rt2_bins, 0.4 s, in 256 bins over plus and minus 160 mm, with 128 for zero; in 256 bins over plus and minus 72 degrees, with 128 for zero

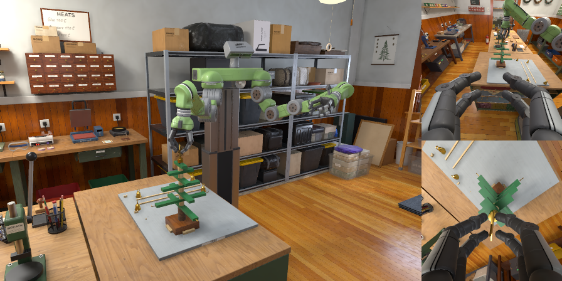R 521 -628 391, -4 -12 -99, 64 76 -11, 12, tips 18 -14 146, 18 14 147, -18 14 146, -18 -14 146. L 632 98 517, 2 -92 -39, -100 -3 0, 38, tips 18 27 147, 18 -27 147, -18 -27 147, -18 27 147. Base. Camera 1635 -1133 749, -83 49 -25, 51 86 0

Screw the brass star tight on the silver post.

0 128 128 127 127 122 80 231 128 128 128 128 128 128 128 128 128 128 128 128 128 128 128 128 128 128 179 128 128 128 128 128 128 128 128 128 128 128 128 128 128 128
